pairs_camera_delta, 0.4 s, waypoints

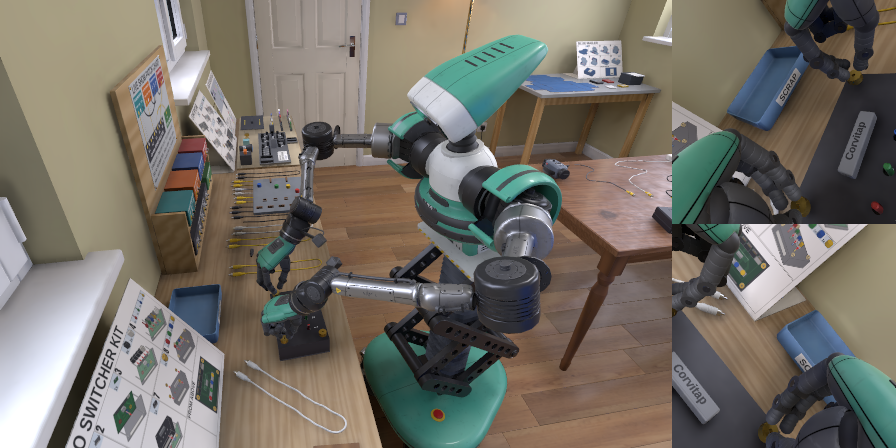R -158 165 1079, -1 84 54, -85 28 -45, 4, tips 15 37 124, 24 56 126, 7 57 126, -10 40 66, -21 39 59. L -117 251 942, -1 85 53, 92 22 -33, 5, tips 15 -37 124, 23 -56 125, 6 -57 125, -10 -40 66, -21 -39 60. Base. Camera 805, 1 -84 -54

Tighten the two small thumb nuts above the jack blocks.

R: position x=-1 y=-1 z=+1 rotation rx=-0.1 ry=-27.1 rz=-17.5 grip=+1 thumb thumb_x=+0 thumb_y=+0 thumb_z=+1 index index_x=+0 index_y=+0 index_z=+0 middle middle_x=+0 middle_y=+0 middle_z=+0 ring ring_x=+0 ring_y=+0 ring_z=+0 little little_x=+0 little_y=+0 little_z=+0 | L: position x=-1 y=-1 z=+2 rotation rx=+0.9 ry=-27.7 rz=-17.4 grip=+1 thumb thumb_x=+1 thumb_y=+0 thumb_z=+0 index index_x=+0 index_y=+0 index_z=+0 middle middle_x=+0 middle_y=+0 middle_z=+0 ring ring_x=+0 ring_y=+0 ring_z=+1 little little_x=+0 little_y=+0 little_z=+0 | base forward=+0 left=+0 turn_left=+0.0
